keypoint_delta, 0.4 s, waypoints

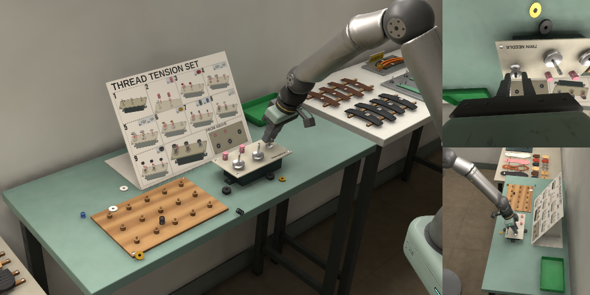R 174 749 1361, -27 93 26, -70 0 -71, 23. Base. Camera 1685, 2 50 86, 100 -4 0

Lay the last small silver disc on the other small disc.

R500510500510501511489501490 B500500500
